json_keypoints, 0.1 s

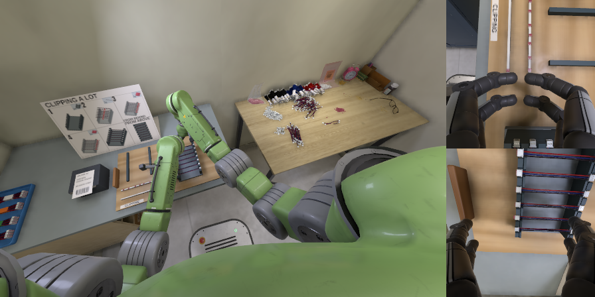R 555 29 89, -1 1 -100, -15 99 1, 126, tips 19 -79 144, 18 78 144, -18 79 144, -18 -78 144. L 413 208 52, -3 48 -88, 100 6 0, 8, tips 18 12 131, 18 -12 131, -18 -12 131, -18 12 131. Base. Camera 100 -17 715, 51 -14 -85, -25 -97 0
{"right": {"points": [555.6, 27.8, 209.3, 566.2, -43.3, 88.6, 543.6, 101.1, 90.0], "thumb": [18.8, -78.8, 144.1], "index": [18.4, 78.5, 144.1], "middle": [-18.4, 78.5, 143.7], "ring": [-18.4, -78.3, 143.8]}, "left": {"points": [416.3, 150.5, 157.4, 427.1, 208.5, 51.9, 398.7, 206.7, 51.9], "thumb": [18.4, 12.2, 130.7], "index": [18.4, -12.2, 130.6], "middle": [-18.4, -12.5, 130.8], "ring": [-18.4, 12.4, 130.7]}, "base": [0.0, 0.0, 0.000]}

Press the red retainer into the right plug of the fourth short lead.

{"right": {"points": [551.1, 70.8, 200.5, 562.9, -1.7, 80.7, 539.1, 142.5, 80.3], "thumb": [18.8, -78.7, 144.1], "index": [18.4, 78.0, 144.5], "middle": [-18.4, 78.6, 143.6]}, "left": {"points": [395.1, 179.5, 143.3, 405.4, 238.2, 38.2, 376.9, 236.2, 38.2], "thumb": [18.4, 11.5, 129.8], "index": [18.4, -12.4, 131.0], "middle": [-18.4, -12.7, 130.9], "ring": [-18.4, 12.6, 130.9]}, "base": [-0.1, 0.1, 0.000]}
